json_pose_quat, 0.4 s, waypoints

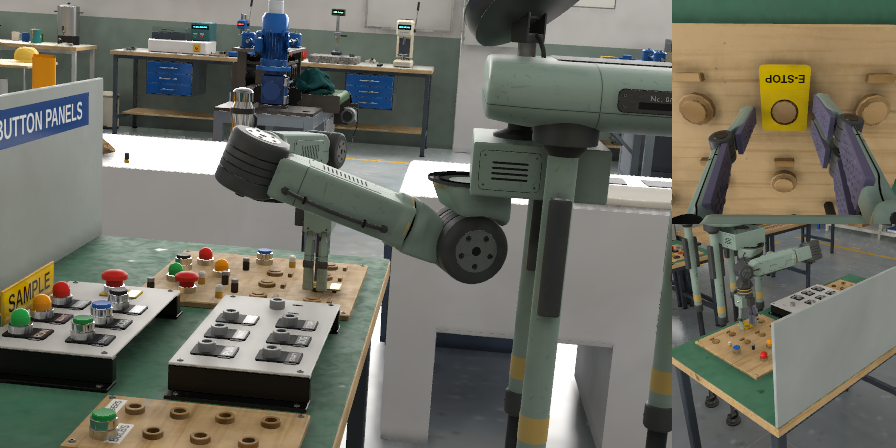R 494 -276 26, 0 0 -100, 0 100 0, 54. Base. Camera 253 1642 532, 11 -97 -20, -99 -12 6
{"arm": {"position": [0.494, -0.276, 0.026], "rotation": [0.000, 0.001, -1.000, 0.002], "gripper": 0.054}, "base": [0.000, 0.000, 0.000]}

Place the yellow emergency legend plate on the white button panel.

{"arm": {"gripper": 0.013}}
